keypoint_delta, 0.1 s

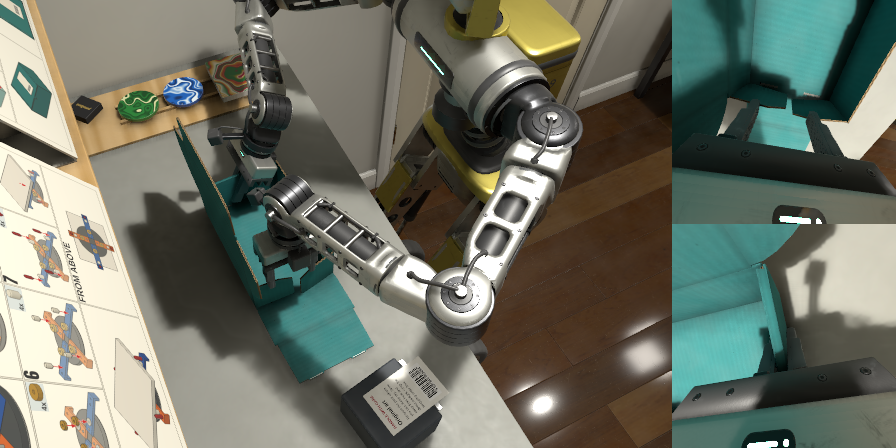R -187 1007 756, -40 89 -21, -47 0 88, 9. L -65 950 543, -3 100 -1, 88 3 47, 66. Base. Camera 1037, 1 83 56, 100 -2 0

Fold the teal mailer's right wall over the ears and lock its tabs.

R499522498500502506505503498 L499516499511498504503503499 B500500500
